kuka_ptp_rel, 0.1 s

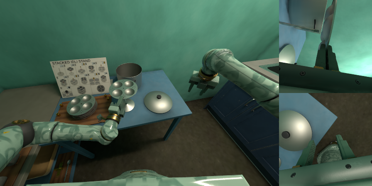R joints 64 54 -52 105 112 -130 -62, 486 -333 243, 14 -11 -98, -51 -86 2, 50. L joints 56 36 -103 113 -22 -91 45, 491 93 189, 98 -21 0, 0 0 100, 3. Torso joints 387. Base. Head -2 47. Camera 130 -3 624, 68 -2 -73, -3 -100 0

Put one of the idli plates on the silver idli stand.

L: PTP_REL {A1 -0.05, A2 -0.05, A3 -0.04, A4 -0.16, A5 -0.23, A6 0.01, A7 0.10}
L: GRIP(0.3)
